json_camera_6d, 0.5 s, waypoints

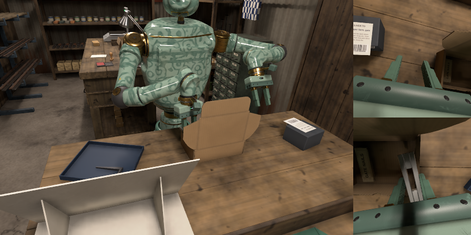R 52 55 905, 5 92 38, -85 24 -46, 31. L 378 -62 967, 16 98 -9, -95 13 -28, 44. Base. Camera 583, 2 -88 -48
{"right": {"position": [0.052, 0.055, 0.905], "rotation": [0.517, 0.299, -0.802, -0.854, 0.236, -0.463], "gripper": 0.031}, "left": {"position": [0.378, -0.062, 0.967], "rotation": [0.267, -0.131, -0.955, -0.950, 0.132, -0.284], "gripper": 0.044}, "base": [0.000, 0.000, 0.000]}

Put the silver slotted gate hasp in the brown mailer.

{"right": {"position": [0.144, 0.085, 0.938], "rotation": [0.327, 0.340, -0.882, -0.945, 0.144, -0.295], "gripper": 0.000}, "left": {"position": [0.378, -0.063, 0.967], "rotation": [0.267, -0.132, -0.955, -0.950, 0.131, -0.284], "gripper": 0.044}, "base": [0.000, 0.000, 0.000]}
